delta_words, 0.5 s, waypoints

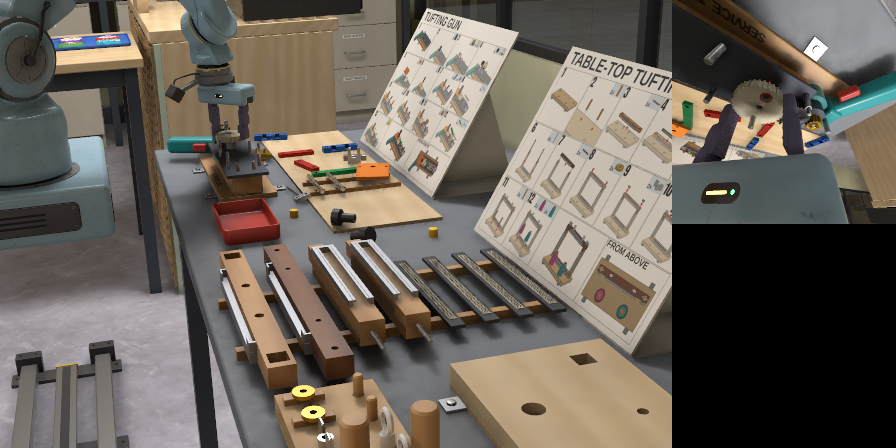R -234 385 1649, 1 100 0, -86 1 51, 53. Base. Camera 1218, -1 33 94, 100 4 0

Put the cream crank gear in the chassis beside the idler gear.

R down 8 tipaway 0 close 6 B500500500
